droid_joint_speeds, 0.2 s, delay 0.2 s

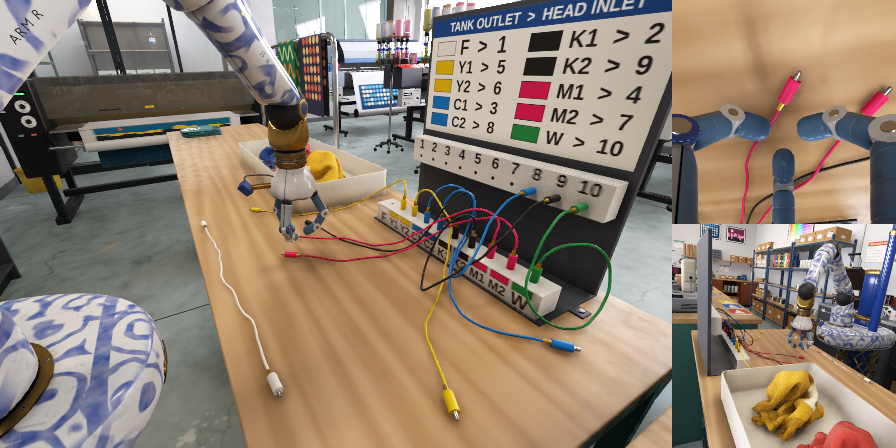R joints -18 40 15 96 -13 46 -10, 495 236 873, 0 0 -100, 66 75 0, 24, tips 0 -20 133, 17 10 133, -18 10 133. Torso joints 528. Base. Camera 289 -338 1190, 41 80 -44, 88 -47 -3

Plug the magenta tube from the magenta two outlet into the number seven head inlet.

[-0.02, 0.17, -0.03, 0.01, -0.07, -0.17, -0.04, 0.83, 0.000, 0.000, 0.000, 0.000, 0.000, 0.000, 0.000, 0.000, 0.000, 0.000, 0.000, 0.000, 0.00]
